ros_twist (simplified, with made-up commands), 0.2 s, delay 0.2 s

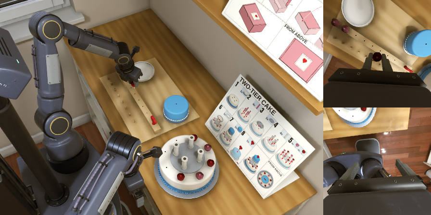R 200 -200 333, 0 0 -100, 0 -100 0, 110. L 442 340 155, 20 11 -97, 47 -88 0, 26. Base. Camera 95 -614 1238, 28 55 -78, 88 -47 -1

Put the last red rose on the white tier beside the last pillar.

right_twist: {linear: {x: 0.000, y: 0.000, z: 0.000}, angular: {x: 0.00, y: 0.00, z: 0.00}}
right_gripper: {position: 0.110}
left_twist: {linear: {x: -0.018, y: -0.233, z: 0.014}, angular: {x: -0.01, y: -0.02, z: -0.57}}
left_gripper: {position: 0.025}
cmd_vel: {linear: {x: 0.000, y: 0.000}, angular: {z: 0.00}}
